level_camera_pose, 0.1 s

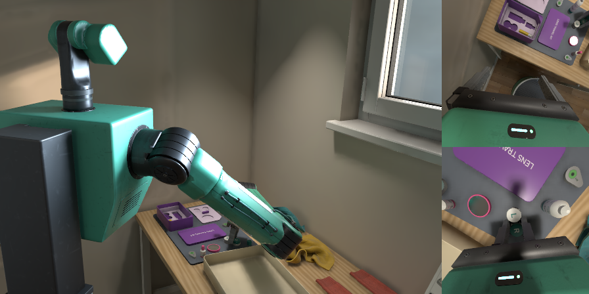R 60 782 1389, -19 98 8, 37 0 93, 27. L -359 593 1425, 34 91 26, 65 -2 -76, 110. Base. Camera 812, 1 28 96, 100 -2 0
R515695597481598508537500593027 L410648606534591526565498424110 B500500500

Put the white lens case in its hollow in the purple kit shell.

R515695597481598507537500593023
